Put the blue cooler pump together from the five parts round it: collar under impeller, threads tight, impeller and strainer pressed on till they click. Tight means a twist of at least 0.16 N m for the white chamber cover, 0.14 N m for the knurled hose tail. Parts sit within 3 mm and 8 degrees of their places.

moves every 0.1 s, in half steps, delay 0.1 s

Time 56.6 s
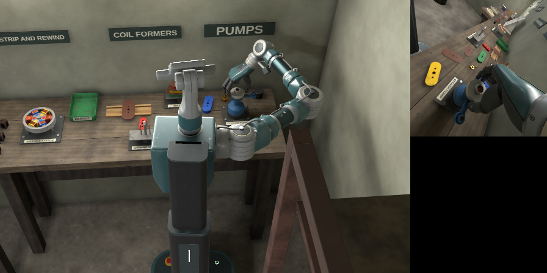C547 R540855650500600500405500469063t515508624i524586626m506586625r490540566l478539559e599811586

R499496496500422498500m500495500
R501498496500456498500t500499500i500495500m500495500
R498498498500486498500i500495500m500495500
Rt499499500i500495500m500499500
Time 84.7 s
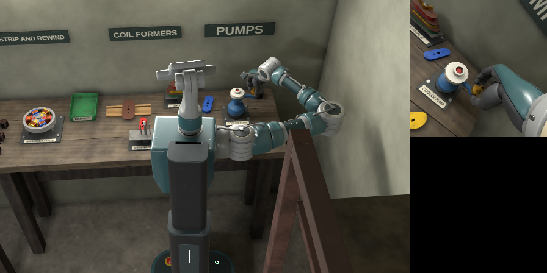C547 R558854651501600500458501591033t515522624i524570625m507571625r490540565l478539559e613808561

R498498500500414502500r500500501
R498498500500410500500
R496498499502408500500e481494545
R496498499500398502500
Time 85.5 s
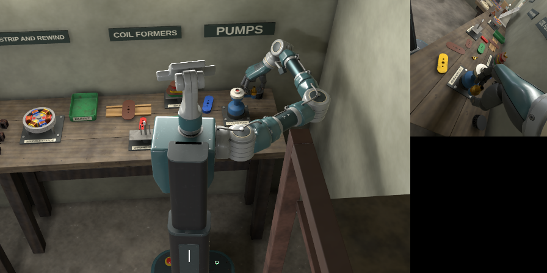C547 R558854652500600500405500470032t515523624i524570625m507570625r490540566l478539560e600809585

R498496498500422500500i500496500
R499500496500456498500t500505500i500494500m500495500
Rt500502500i500494500m500495500
Rt500499500i500495500m500495500
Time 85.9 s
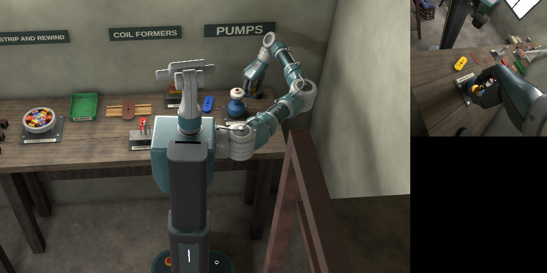C547 R558854652499600500422500438022t515528625i524565626m507564625r490540566l478539560e593808592

Rt500502500i500498500m500499500
Rt501510497i499496498m499497498r500500499l501501499
R498500498500506498500t502518495i499493498m499494497r500500497l501500497
R498500498500528500500t502522493i498490497m499491496
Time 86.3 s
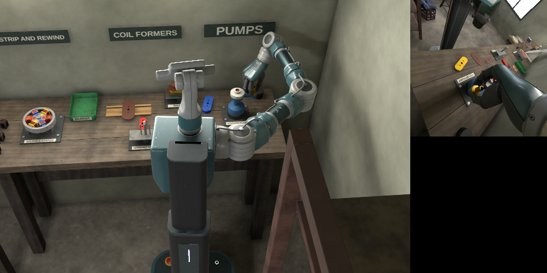C547 R558854652500600500421500439019t515529624i524563625m506564625r490540565l479539559e593808592

R498500498500554500500t501514496i499493498m500493497r500500497l501500497
R498500498500584500500r500500497l501500497e552500440
R498500498500606498500t502514496
R498500498502616498500t503517495i498493497m500492497r500500497l500500498
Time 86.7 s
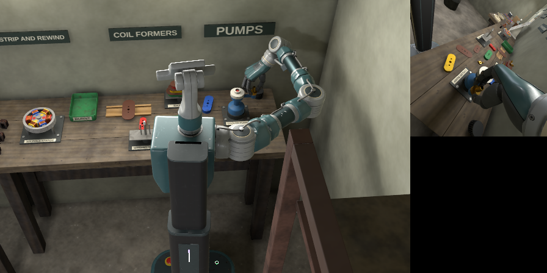C547 R558854652501600499400501490019t514529624i524563625m506564625r491540561l480539555e603808580

R498500498502616500500t503518494i498492497m500491496r499500497l500500498e553494414
R498500498502606500500t503519494i498491497
R498500498502596500500r500501497l500501498
R498500498502590500500t503516495i499492498m499491497r500501498
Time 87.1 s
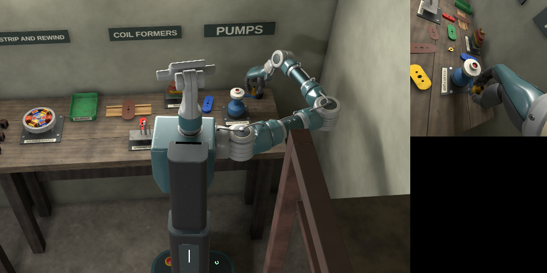C547 R558854652500600500417501556018t514530624i524563625m507564625r490540559l479539553e611807568

R498500498500588500500t502514496i499493498m499493498
R496500497500586500500t503516495i498492498m499492497r500501499l500501499e505488485
R496500497500586498500t503518494i498491497m500491496
R498500498500588498500t503519494m500490496
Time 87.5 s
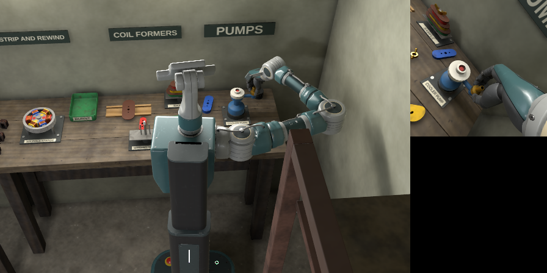C547 R558854651500600500472500596018t515530624i524563625m506564625r490541557l479541551e613804562

R498500500500592500500r499501499l500501500
R498500500500602500500
R498500500500612498500t502517495m500491497r499501499
R498500500500618498500t503519494
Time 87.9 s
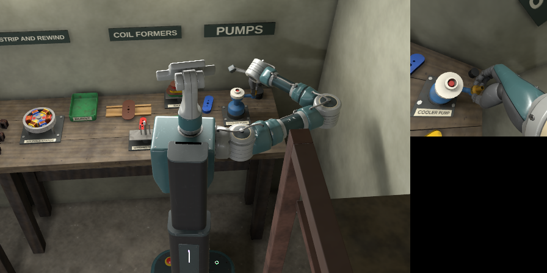C547 R558854651500600500543500590018t515530624i524563625m506564625r490542556l478542551e608804572

R498498500500616498500e440500591
R498498498500600498500
R498498498498578498500
R498498498498546500500
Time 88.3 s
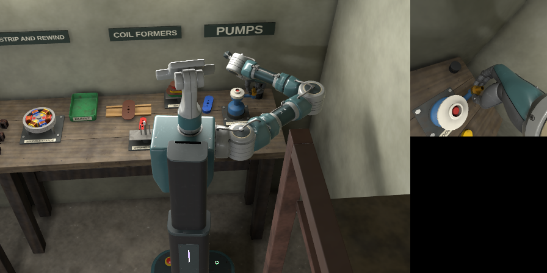C547 R558854652500600501591500541018t514530624i524562625m507564625r489542556l478542551e598805588

hold
hold
Rt503516495i499493498
Rt502510498i499496499m499495498
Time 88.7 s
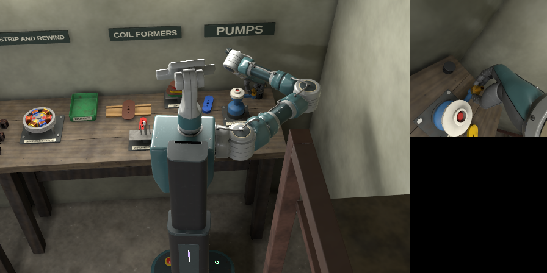C547 R558854651500600500594500534019t515529624i524563625m506564625r489542556l478542551e596805589

Rt501503499i500498499m500498499
R498498498500498500500t500499500i500501500m500501500
Rt500499500i500501500
R498498498500492500500t500499500i500502500m500502500
R498498498500472500500t500498500i500502500m500503500
R498500498500446500500t500495500i500505500m500506500r500499501l500499501
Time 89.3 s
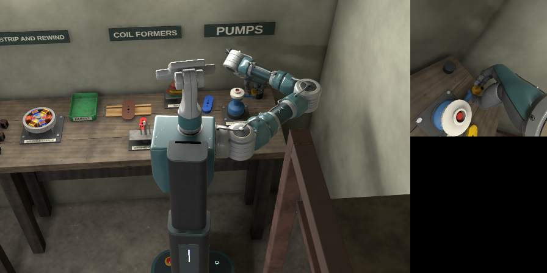C547 R558854652500600500592500538023t515527624i524565625m506565625r489542556l478542551e598805587

R498500498500418500500t500495500i500505500r501497503l500500503
R498500498500396500500t500497500r500498506l500499503
R498498498500384502500i499502500l501497504
R498498498500384502500r500500503l501498505
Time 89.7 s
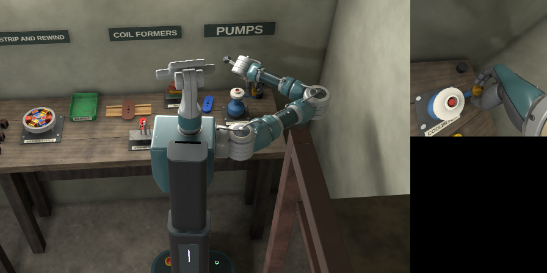C547 R558855651501600499552500585033t514522624i524570625m507571625r490540560l478541554e608806573

R498498500502394502500r500500502l500500503
R496498499502404502500r500500502l500501503
R496498499502408502500r500500502l500500502
R498498500502412502500r500500502
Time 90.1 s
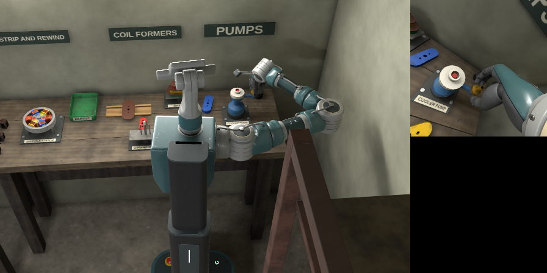C547 R558855651501600499480501598033t514522624i523570625m507571625r490540563l478540558e613807562

R498498500500416502500r500500502
R498498500500416502500
R496498499500412502500l501500500e487492534
R496498499502408500500
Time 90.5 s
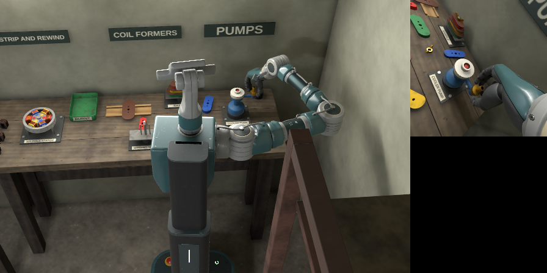C547 R558855652500600499427501569033t514522624i523570625m507571625r490540566l478539559e612807565

R498496500502398500500
R496500497500388500500
R496498499500382502500
R496498497498384500500t501503500i500498500m500497500e431500595
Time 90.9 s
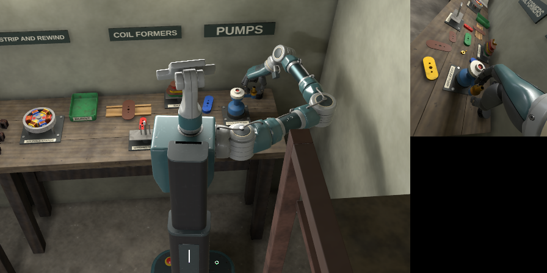C547 R558855652500600500400500500033t514522624i523570625m507571625r490540566l479539559e603809580

R496498497498400500500t501505500i500496500m500495500
R499496496500422498500t500505500m500495500
R499498496500456498500t500505500i500496500m500495500
Rt500504500i500496500m500495500
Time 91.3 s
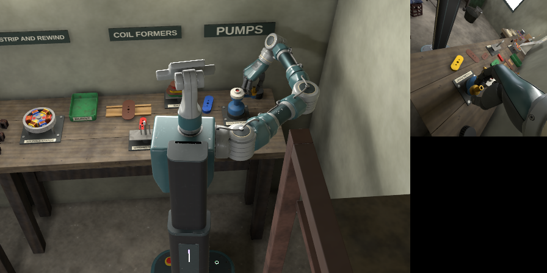C547 R558854652499600500420500440024t515527624i523567625m506566625r490540566l479539559e593808592

Rt500505500i500496500m500495500
R498498498500502500500t500499500i500496500m500495500
Rt501507498i500498499m500497498
R498500498500508500500t502515495i499495498m499494497r500500497l500500498
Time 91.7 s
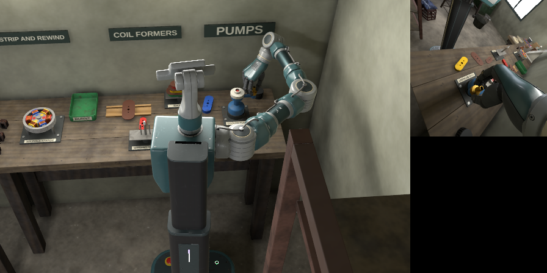C547 R558854652500600500422500438021t515527625i524564626m507562626r490540566l479539559e593808592

R498500498500528498500t502522493i499492497m499492495
R498500498500554498500r500500497l501500497e533496467
R499500496500584500500i499491497m500491496r500500497
R499500496500606500500t503519494l501501498
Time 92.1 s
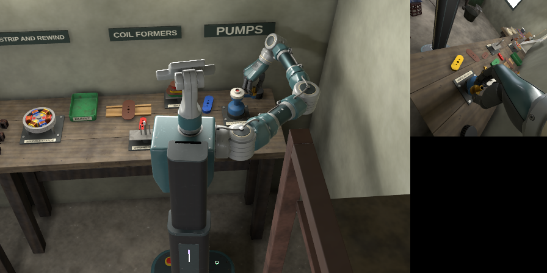C547 R558855652501600500408501462018t514530624i524564625m506562625r490540563l479539557e600808585

R499500496500616500500m500491497r500500497l500500498
R499500496502616498500t504519494r500500497l500500498e553492414
R497500495502606498500
R496500497502596500500r500501497l500501498
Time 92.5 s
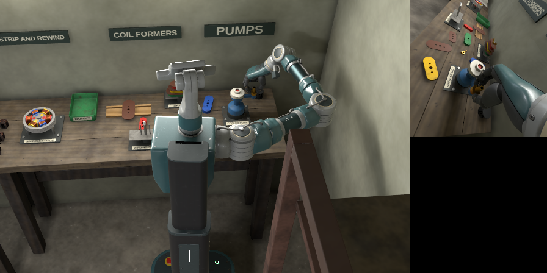C547 R558854652501600499405501532018t514530624i524563625m506562625r490540560l479539555e609808571

R496500497502590500500
R496500497502588500500
R496500497500586500500t504519494r500501499l500501498e505490483
R496500497500586498500
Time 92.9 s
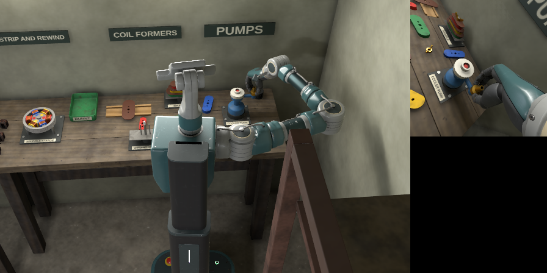C547 R558854652500600500451500587018t514530624i524563625m506562625r490541557l478540552e614805561

R496500497500588498500
R496500497500592498500t504519494r499502499l500501499
R496500499500602498500
R496500499500612498500
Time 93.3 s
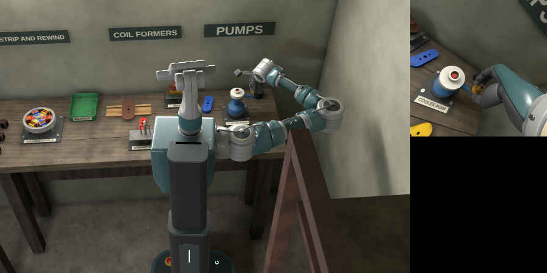C547 R558855651499600499505501600018t514530624i524564625m506562625r490542556l478541551e612805565

R496500499500618498500
R496500499501616496500e440496591
R496498499501600496500
R496498499501578496500e450494560
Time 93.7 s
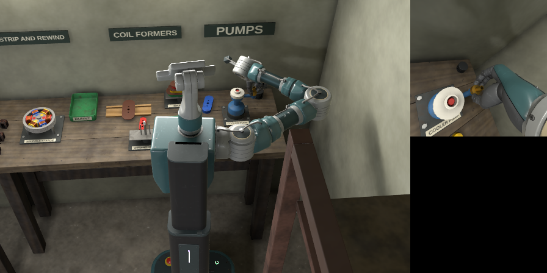C547 R558855651499600500581500558018t514530624i524563625m506562625r490543556l478542550e600804585

R496498499498544498500
R498498500498516498500
R498498500
Rt505519494
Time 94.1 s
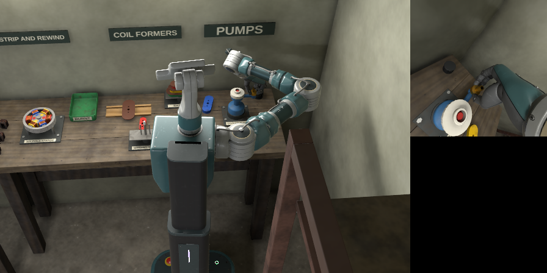C547 R558855651500600500594500534018t514530624i524563625m506562625r490543556l478542550e596804589

Rt504515496i498493498m500493497
Rt501505499i499498499m500498499
R498498500500498500500t500499500i500501500m500501500e503488496
Rt500499500i501501500m500501500e500480498
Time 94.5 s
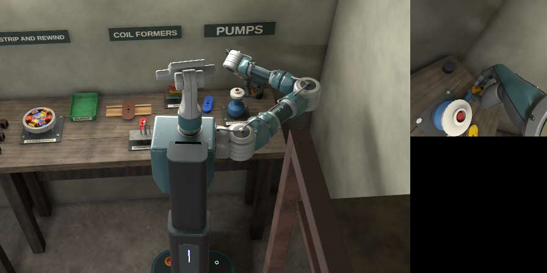C547 R558855651500600500594500534018t515529624i523564625m507562625r490543556l478542550e596804589

R498498500500494500500t500498500i501502500m500502500
R498498500500472500500t500498500i500502500m500503500
R498498498500446500500t500495500i500505500m500507500r500499501l500499501
R498498498500416500500t501496500m500507500r500499502l501497503
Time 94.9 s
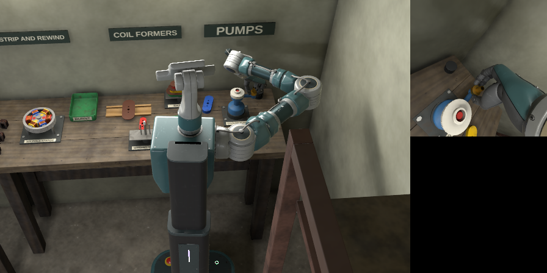C547 R557855652500600500591500542023t514527624i524566625m506565625r490543556l478542550e598801587

R498500498500394500500m500505500r500498506l500499504
R498500498500384500500i500501501m500501500r500499504l501499506
R498500498500384502500l501499505
R498498498502394502500r501498503l500500503e534502427
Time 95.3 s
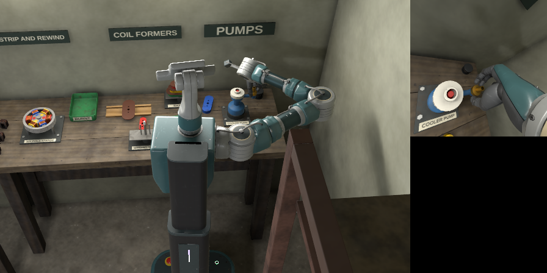C547 R558855651501600499533501595032t515523624i524570625m506571625r490541561l478540556e610804569

R498498500502404502500r501498503l500500502
R498498500502410502500r500499503l500500502
R498498500500414502500r500501503l501499502
R498498500500416502500i500501500r500501501
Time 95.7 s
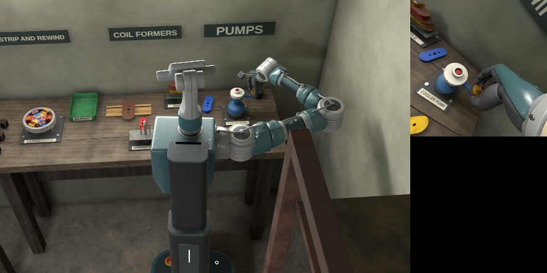C547 R558855651501600500465501594032t515523624i524570626m506571625r490539564l478539559e613804562

R498498500500414502500r500501501
R498498500502412500500r500500501
R496498497502408500500
R496498497500398500500e466528563
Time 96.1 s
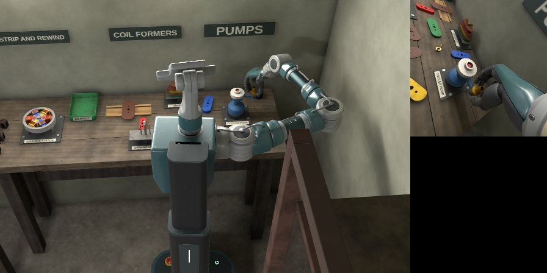C547 R558855652501600500417501556033t515523624i524571626m506571625r490540566l479539560e611806568

R496498497500388502500
R496500499500382502500
R496500499500384500500t500503500i499496500m500497500e432498593
R496498497500400498500t500505500i499494500m500495500
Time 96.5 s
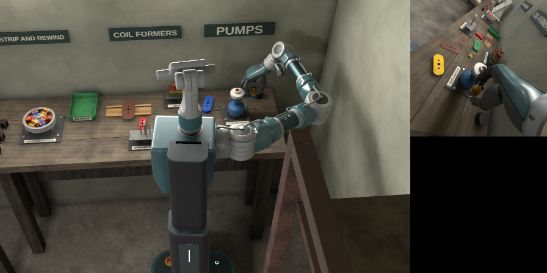C547 R558855652499600501402499479032t515523624i524571626m506570625r490540566l479539560e600810585

R499498496498422498500i500494499m500496500
R501498496498456498500t500504500i500494500m500495500
Rt500504500i500494500m500495500e488490512
R498498498500500498500t500499500i499500500m500495500
